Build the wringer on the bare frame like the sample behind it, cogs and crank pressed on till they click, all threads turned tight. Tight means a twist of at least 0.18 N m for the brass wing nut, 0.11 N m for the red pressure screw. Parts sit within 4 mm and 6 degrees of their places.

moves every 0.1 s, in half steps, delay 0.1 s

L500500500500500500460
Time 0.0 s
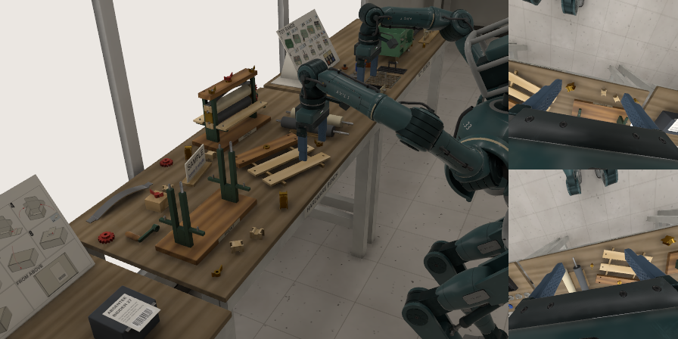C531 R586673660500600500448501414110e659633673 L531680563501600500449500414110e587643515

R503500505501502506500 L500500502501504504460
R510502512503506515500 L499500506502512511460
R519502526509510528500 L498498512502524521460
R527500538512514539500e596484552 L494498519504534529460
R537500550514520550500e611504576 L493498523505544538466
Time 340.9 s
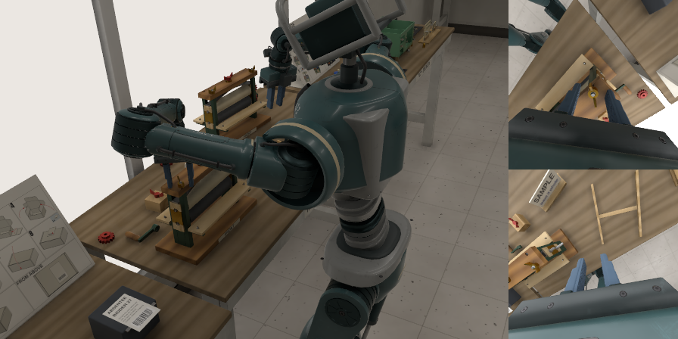C531 R508676631485598509579506561028e588638643 L442694548502600500401501487046e437616476

L502500500500386500500
L502500500500384500500e507480507
L500500500500384500500
L498500500500382500500
L500500500500384500500e511478508
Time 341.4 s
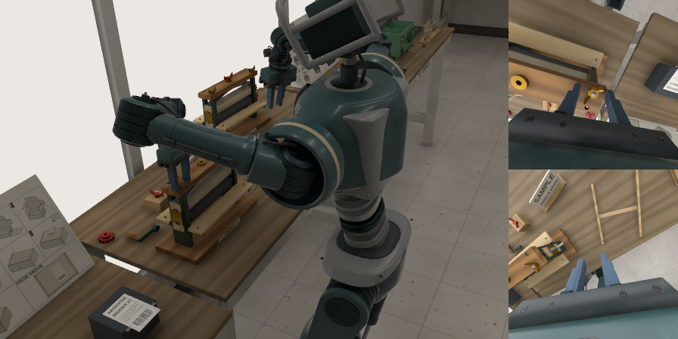C531 R508676631485598509579506561028e588638643 L442694548501600500478500402046e439610478

L500500500500386502500
L500500500500384502500
L500500500500382500500e512476511
L500500500502388500500
L500500500502408500500
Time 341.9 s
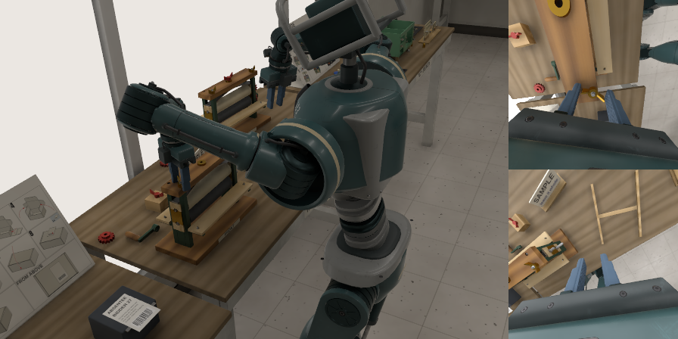C531 R508676631485598509579506561028e588638643 L442694548501600499577499436046e443604481

L500500500500430500500
L498500500500438500500e517474518
L500500500500448500500e541444537
L500498500500468500500e538452534
L498498500500490500460
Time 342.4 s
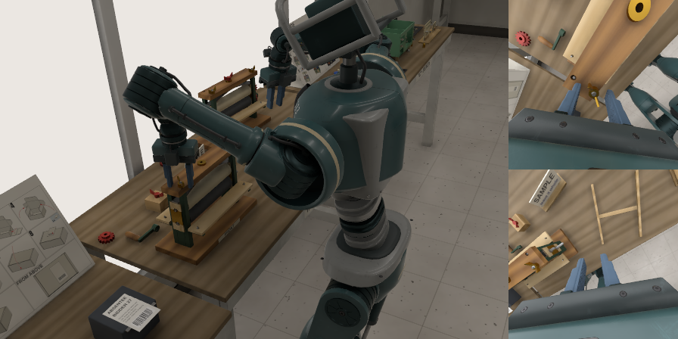C531 R508676631485598509579506561028e588638643 L442694548501600499600499492046e449595487

L498500500500500500460
L498502500500500500460
L502500500500500500463
hold
hold
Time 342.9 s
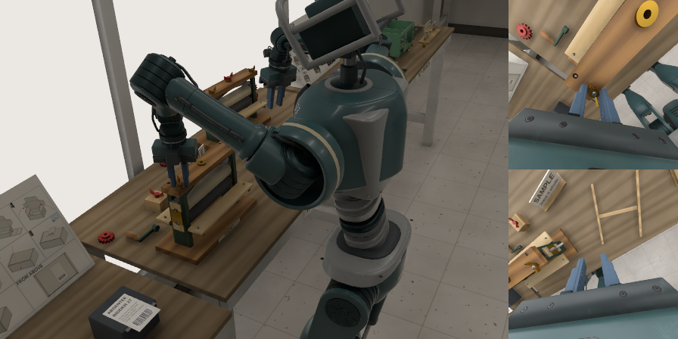C531 R508676631485598509579506561028e588638643 L442694548501600500600499494017e449595487

hold
hold
L498500500500512500500
L498500500500554500500
L500500500500596500500e472534476
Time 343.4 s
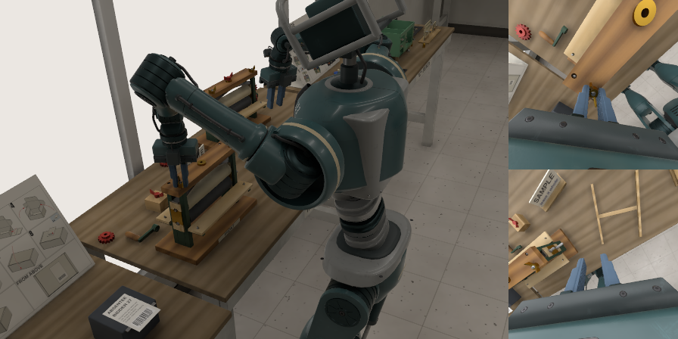C531 R508676631485598509579506561028e588638643 L442694548501600500599499485016e448596486

L500500500500614500500e460556465
L500500500500614500500
L500500500500614498500
L500500500500616498500
L500500500500616500500e490522490
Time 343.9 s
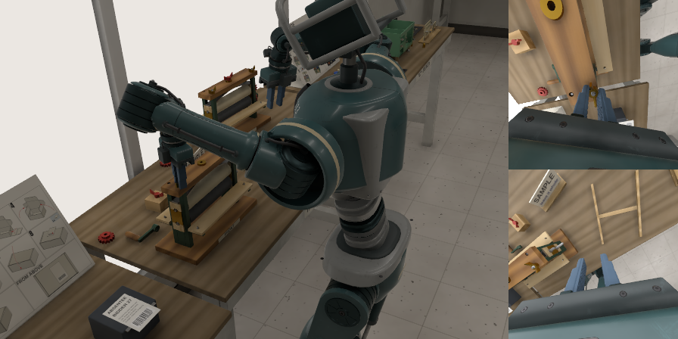C531 R508676631485598509579506561028e588638643 L442694548501600500535499406016e440608479

L500500500500616500500
L500500500500616500500e492518490
L500500500500614500500
L500500500500614500500e493516493
L500500498498618500500
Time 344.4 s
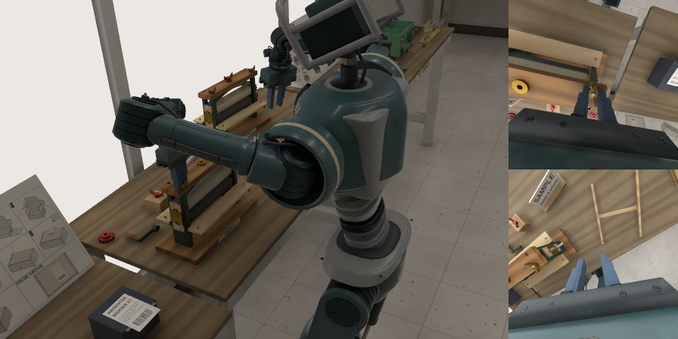C531 R508676631485598509579506561028e588638643 L442694548501600500433501426016e438613477

L500500498498616500500e495516497
L500500498500616500500
L500500500500616500500e496514497
L500500500500616500500
L498500500500616500500e496512497
